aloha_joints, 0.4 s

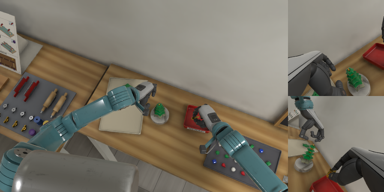R joints 66 50 -86 106 53 -21 34, 491 -92 1021, 11 41 -91, 75 56 34, 0, tips 16 38 124, 17 55 125, 6 45 63. L joints 34 22 -39 114 17 -88 53, 484 94 1016, 3 -21 -98, -100 -4 -2, 19, tips 16 -23 107, 17 -69 108, 6 -44 74. Torso joints 416. Base. Camera 68 -161 2038, 37 25 -89, 45 -89 -7
[0.591, 0.376, -0.688, 1.987, 0.294, -1.530, 0.927, 0.20, 0.016, -0.023, 0.107, 0.017, -0.069, 0.108, 0.006, -0.044, 0.074, 1.158, 0.880, -1.500, 1.855, 0.928, -0.365, 0.602, 0.00, 0.016, 0.038, 0.124, 0.017, 0.055, 0.125, 0.006, 0.045, 0.063, 0.416, 0.000, 0.000, 0.000]

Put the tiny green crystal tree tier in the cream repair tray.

[0.593, 0.371, -0.692, 1.987, 0.285, -1.535, 0.929, 0.18, 0.017, -0.024, 0.106, 0.018, -0.067, 0.107, 0.006, -0.044, 0.075, 1.158, 0.880, -1.500, 1.856, 0.928, -0.365, 0.602, 0.01, 0.018, 0.047, 0.121, 0.018, 0.046, 0.122, 0.006, 0.045, 0.062, 0.416, 0.000, 0.000, 0.000]
